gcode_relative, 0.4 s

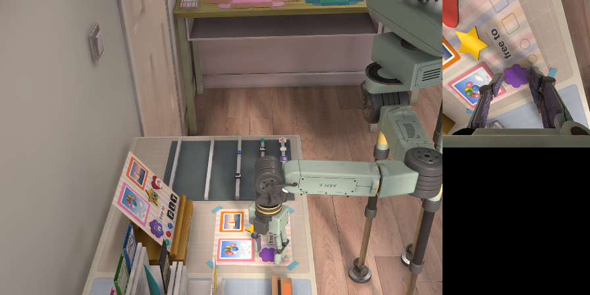R 696 249 18, 0 0 -100, -62 78 0, 52. Base. Camera 1050 1100 1031, -22 -77 -60, -95 32 -6

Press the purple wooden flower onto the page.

G91 G1 X-19.5 Y25.2 Z9.8 A5.0 B4.2 C0.2 S52.2
